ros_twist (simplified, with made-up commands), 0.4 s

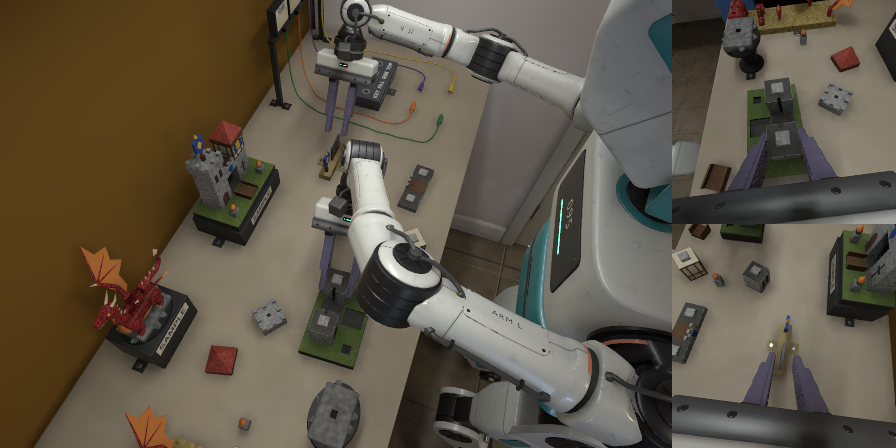R 591 -284 929, 2 42 -91, 100 -4 0, 28. L 467 89 900, -1 58 -82, 100 2 0, 44. Base. Camera 349 447 1715, 17 -51 -84, -95 -31 0

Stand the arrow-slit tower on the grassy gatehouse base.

right_twist: {linear: {x: 0.000, y: 0.000, z: 0.000}, angular: {x: 0.00, y: 0.00, z: 0.00}}
right_gripper: {position: 0.028}
left_twist: {linear: {x: 0.001, y: 0.001, z: -0.035}, angular: {x: 0.00, y: 0.00, z: 0.00}}
left_gripper: {position: 0.034}
cmd_vel: {linear: {x: 0.000, y: 0.000}, angular: {z: 0.000}}
